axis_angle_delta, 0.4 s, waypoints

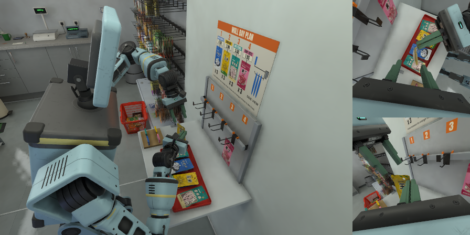R 451 45 1051, 69 72 -7, 73 -69 1, 2. L 451 116 1098, 19 -32 -93, -97 -19 -13, 50. Base. Camera 207 -622 1674, 24 77 -59, 96 -29 0

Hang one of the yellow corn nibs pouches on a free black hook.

right gripper: 0.1
left position: -0.5 -0.7 -1.8; rotation: 0.15 0.54 0.83 14.4
base: 0.0 0.0 0.0
